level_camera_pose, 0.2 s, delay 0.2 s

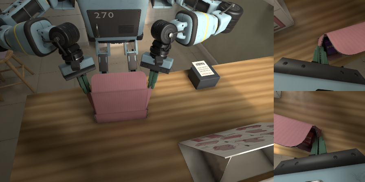R -176 495 413, 20 93 -29, -81 -1 -59, 2. L 76 495 447, -13 93 -33, -93 0 37, 2. Base. Camera 683, 3 77 64, 100 -3 0
R456624353520593471419499441002 L519624362487593467407500537002 B500500500

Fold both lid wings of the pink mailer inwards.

R460627359507587452402498482000 L514627366504588453400500493000
